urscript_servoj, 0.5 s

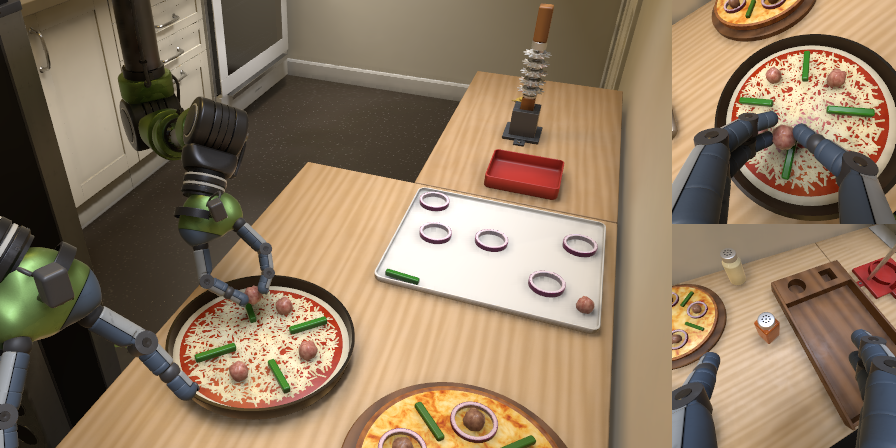R joints 43 9 137 50 -110 87, 472 -453 1027, 58 -35 -74, -42 -90 10, 126, tips 0 -75 146, 12 74 147, -12 74 147. L joints -39 -7 124 30 -83 73, 421 -96 866, 63 -30 -72, -64 -73 -25, 16, tips 0 17 145, 12 -14 146, -12 -16 147. Torso joints 561. Base. Camera 741 -688 1439, -26 78 -57, 95 32 0
servoj([0.7540, 0.1512, 2.3912, 0.8698, -1.9273, 1.5221]) # right
rq_move(0) # right
set_thumb([0.000, -0.075, 0.146]) # right
set_index([0.012, 0.074, 0.147]) # right
set_middle([-0.012, 0.074, 0.147]) # right
servoj([-0.6807, -0.1249, 2.1556, 0.5238, -1.4431, 1.2672]) # left
rq_move(223) # left
set_thumb([0.000, 0.017, 0.145]) # left
set_index([0.012, -0.014, 0.146]) # left
set_middle([-0.012, -0.016, 0.147]) # left
set_torso([0.561])
set_base([0.000, 0.000, 0.0000])

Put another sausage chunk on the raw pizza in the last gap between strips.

servoj([-0.8501, -0.1308, 2.1393, 0.4358, -1.3522, 1.3915]) # left
rq_move(253) # left
set_thumb([0.000, 0.014, 0.145]) # left
set_middle([-0.012, -0.012, 0.145]) # left
set_base([0.000, 0.000, 0.0002])
